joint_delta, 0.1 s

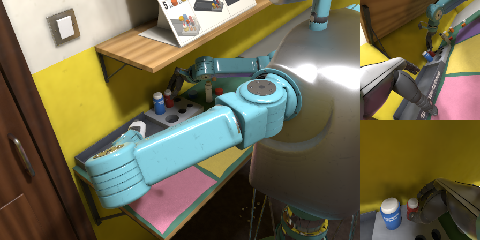R joints 50 14 -57 85 0 -74 108, 624 -66 95, 41 40 -82, 74 -67 5, 45, tips 15 17 124, 21 77 125, 4 77 125. L joints 97 75 -124 117 16 -3 59, 459 244 117, 27 -26 -93, -68 63 -37, 96, tips 15 12 123, 21 -106 124, 4 -106 125. Torso joints 337. Base. Camera -217 738 813, 57 -57 -60, -75 -66 -9

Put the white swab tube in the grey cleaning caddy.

R499539504571522462495501t500500500i500500500m500500500 L496500503499499500500500 B500500500
